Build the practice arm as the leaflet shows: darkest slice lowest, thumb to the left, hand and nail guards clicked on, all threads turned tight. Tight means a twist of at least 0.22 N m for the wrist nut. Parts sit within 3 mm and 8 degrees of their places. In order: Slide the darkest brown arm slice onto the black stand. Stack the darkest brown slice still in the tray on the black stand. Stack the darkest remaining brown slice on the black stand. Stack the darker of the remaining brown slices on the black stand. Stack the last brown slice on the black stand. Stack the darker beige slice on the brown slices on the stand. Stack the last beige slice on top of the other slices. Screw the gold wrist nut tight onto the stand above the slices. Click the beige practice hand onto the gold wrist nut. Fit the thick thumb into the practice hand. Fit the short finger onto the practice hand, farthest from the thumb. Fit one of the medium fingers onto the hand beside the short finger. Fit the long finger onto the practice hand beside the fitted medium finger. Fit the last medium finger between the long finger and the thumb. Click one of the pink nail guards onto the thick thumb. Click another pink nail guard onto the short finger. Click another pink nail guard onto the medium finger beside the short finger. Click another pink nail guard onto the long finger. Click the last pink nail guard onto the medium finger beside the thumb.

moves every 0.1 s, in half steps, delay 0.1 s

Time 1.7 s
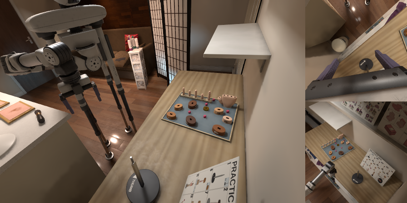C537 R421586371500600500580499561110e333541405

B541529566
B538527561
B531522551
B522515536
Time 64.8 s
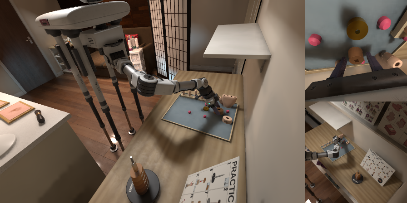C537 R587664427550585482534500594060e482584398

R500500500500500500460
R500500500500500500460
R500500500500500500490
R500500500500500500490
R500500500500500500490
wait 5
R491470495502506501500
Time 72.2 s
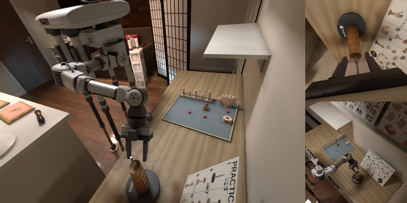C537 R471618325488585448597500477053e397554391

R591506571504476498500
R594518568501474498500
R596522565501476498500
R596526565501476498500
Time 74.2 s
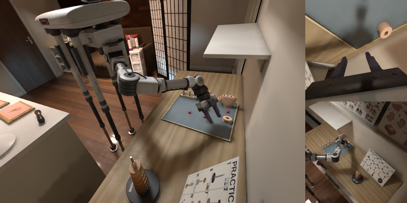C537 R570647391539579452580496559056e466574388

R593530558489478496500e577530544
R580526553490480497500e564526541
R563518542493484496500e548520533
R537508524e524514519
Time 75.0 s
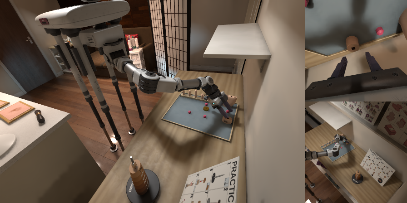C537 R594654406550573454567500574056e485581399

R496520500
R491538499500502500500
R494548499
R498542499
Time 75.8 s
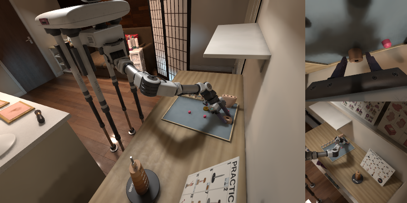C537 R592664406550573454568500574056e486587401

R500500500500500500460
R500500500500500500460
hold
R500500500500500500460
R500500500500500500490
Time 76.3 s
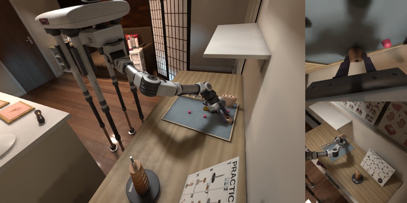C537 R592664406550573454568500574039e486587401

R500500500500500500490
R500500500500500500490
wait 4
R493470496502504501500
R484438488503508502500
R464418474505514503500
R444422462505518503500
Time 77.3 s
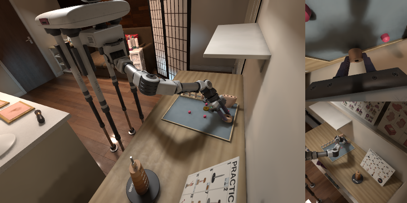C537 R591658405549574453570500572038e484583399

R429428451505522503500
R422434447507522504500
R420438443507522504500e434464465
R418442442504522505500
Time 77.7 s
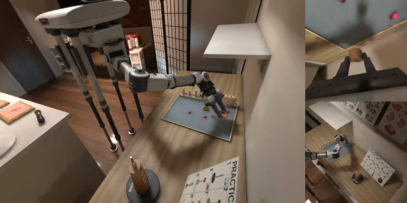C537 R577643396540577450579498561038e473573391

R417446441502522504500
R414448441502522504500
R412450440502524504500
R413452439502524504500e426474484
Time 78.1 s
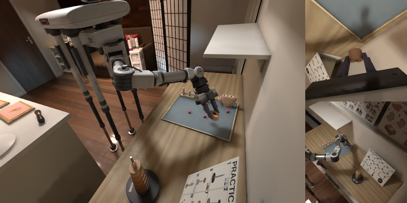C537 R560631384531579447588499548038e459565386

R413456439502522501500
R411456438502522501500
R410456437499524502500
R410458439499524502500
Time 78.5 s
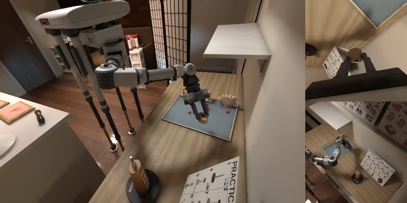C537 R542621371521580444594499533038e443559383

R410462439499522502500
R411462438499522502500
R410464437499522502500e432480508
R410464437496522502500e436484510
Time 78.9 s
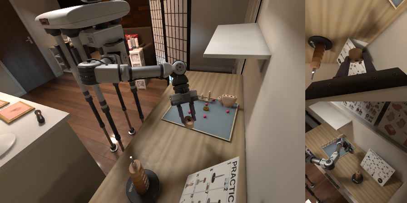C537 R523613358511580441598500518038e428553384

R409466438496522502500e439484512
R409468438495522501500e440482515
R408470436496522500500e441486516
R406472435496522500500
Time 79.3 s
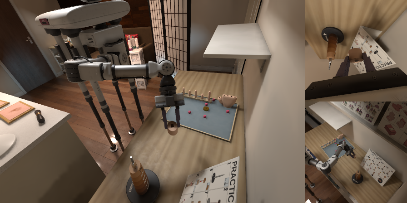C537 R504605345500579438600501502038e414549386

R406474435495522501500
R407478437493522500500
R407484437493522500500
R408488436493520500500
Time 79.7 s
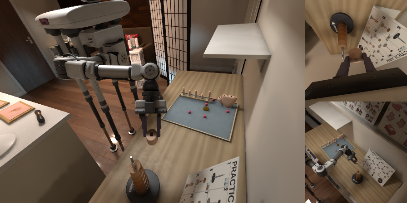C537 R484600331490576436599501486038e403547390

R419496444493516500500e464508513
R435502456494514499500
R465504477
R487500490
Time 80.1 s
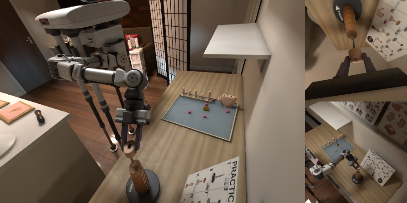C537 R467599320482573434596500474038e395547393

R500498500499500502500
hold
R504502500
R508512498
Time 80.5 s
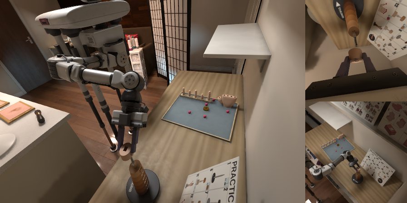C537 R466599319481573434596500472038e394547393

R514524497
R510528499502500501500
R503532499
R500546500500500500500
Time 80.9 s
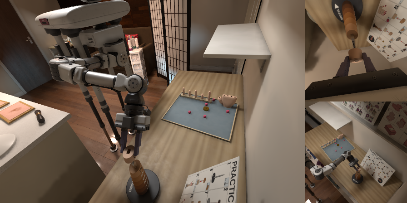C537 R468603318481573434596500472038e396549392

R500564500
R500570500
R500560500
R500536500
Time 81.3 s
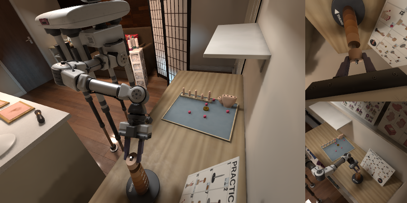C537 R468615318481573434596500472038e397555391

hold
hold
R500504500500500500512
hold
hold
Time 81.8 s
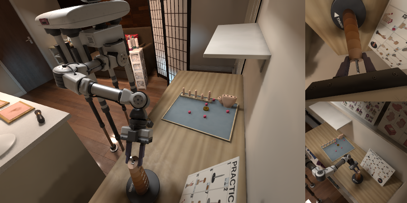C537 R468619318481573434596500472038e397557390

hold
hold
hold
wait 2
R507474523502500501500
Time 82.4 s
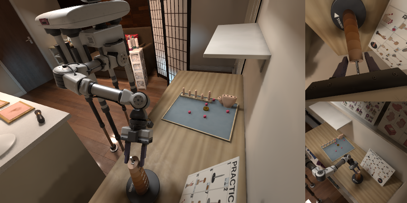C537 R468620318481573434596500472050e397557390

R517452550503498502500e497478505
R535454574510494503500e508474502
R553478587516490505500e522482494
R570500593517488506500
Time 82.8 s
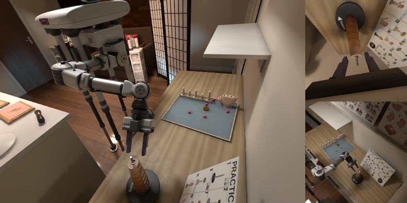C537 R471613327481575436597502474050e397553391

R576514595519488507500
R577526593520486505500
R577532590519486504500
R576536587519486504500e566524479
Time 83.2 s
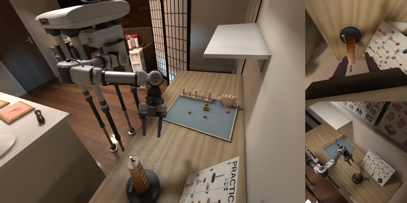C537 R486614347484582445598509484050e407552387

R577538586519486504500e570526481
R578540584519486504500e573528483
R578540584519486504500e574532486
R578540584520484502500
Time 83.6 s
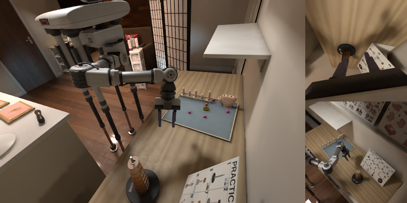C537 R502622365486588454599513496050e421557383

R576542583520484502500
R576544583518484501500
R578544584518486501500
R579544582517484499500
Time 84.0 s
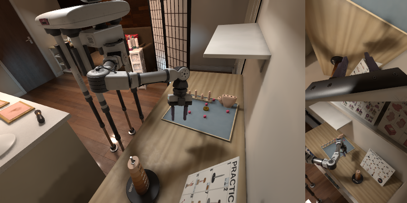C537 R519631382489593465598515509050e438563382

R579544582517484499500e575544510
R577544581517484499500
R577542581517484499500
R577542581517484499500
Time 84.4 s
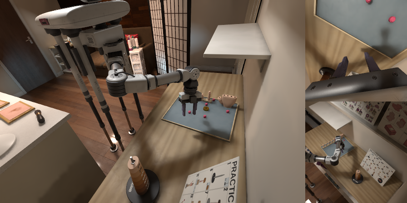C537 R535640400492597476597513521050e455572385

R578542584517482499500
R578542584515482498500
R578542584516484496500e568544538
R576540583516484496500
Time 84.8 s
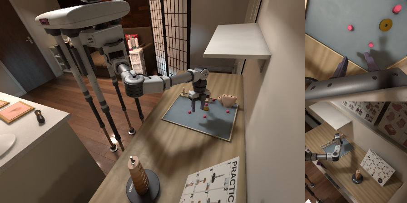C537 R551649417495599487593509534050e471579391

R576536583516484496500
R568528573515486495500
R553520560512488496500
R530510532
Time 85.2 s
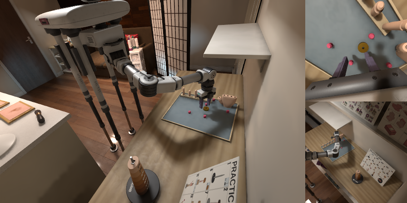C537 R567657434498600498589503545050e485586400

R512504512
R502500501
hold
hold
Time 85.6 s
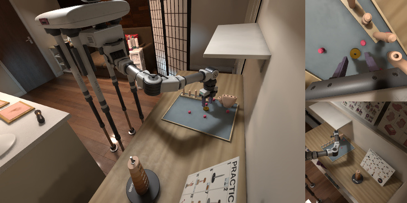C537 R571658439499600500588501548050e489587403

hold
R497516498
R495534497
R495542497
R498538499
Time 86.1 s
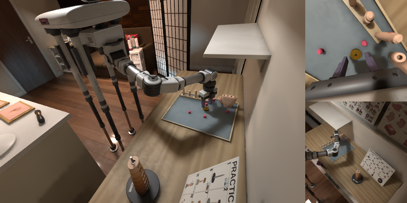C537 R570662438499600500588501548050e488589403

R499522502
hold
R500500500
R500500500498498499460
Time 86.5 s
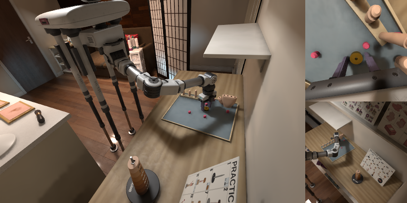C537 R570667438499600500588501548050e488591404

R500500500498498499460
R500500500500500500460
hold
hold
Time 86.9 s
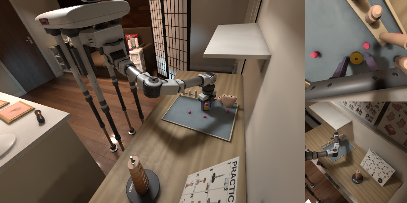C537 R570667438500600500587501548050e488591404

R500500500500500500461
hold
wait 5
R481482512
R460462525
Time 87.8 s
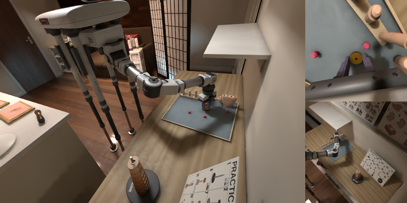C537 R570667438499600500588501548036e488591404

R432448527e456486464
R414446519
R405444499
R407440477
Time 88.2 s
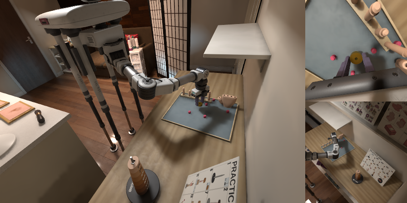C537 R557657443500600500588500548036e480588397

R412440456
R416442442
R422444432
R429446425e405474471
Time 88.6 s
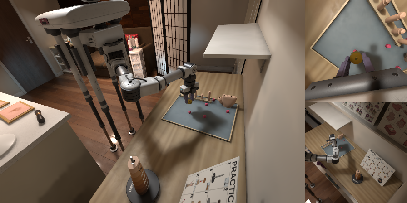C537 R539645435500600500588500548036e462581387

R432448419
R434450416
R439450412
R441452411
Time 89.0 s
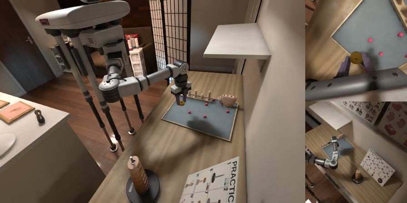C537 R524634419500600500588500548036e441575382

R442456409
R443458408
R447458405e426486507
R447460405e434488509
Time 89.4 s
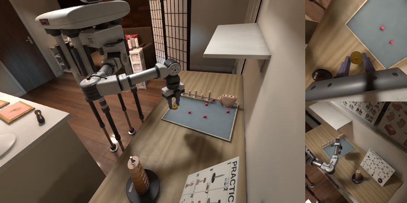C537 R512624400500600500588500548036e423570382

R448462404e440486511
R448462404e452484511
R449462402
R449464402498498499500
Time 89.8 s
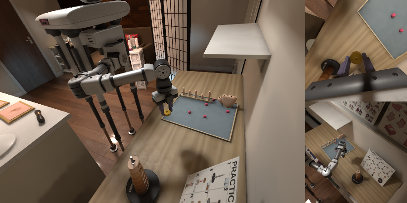C537 R501616380500600501588500548036e411567384

R450468400
R450470400
R448472399
R448472399
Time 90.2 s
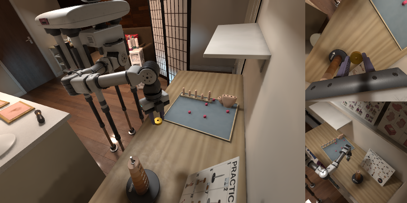C537 R490609359501600501587499549036e405564386

R447474401
R447478401
R444484399
R445490402
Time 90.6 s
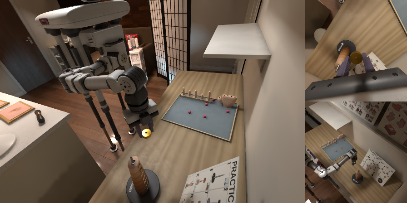C537 R479604338501600501587499549036e405561387

R448498415
R456504437
R475504464
hold
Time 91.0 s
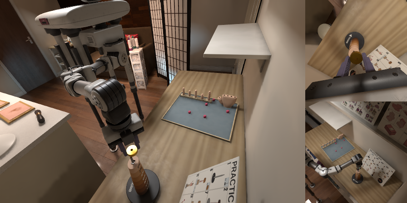C537 R468603320501600501587499549036e408560386

R501500498
hold
R500502500
R500512500499494502500
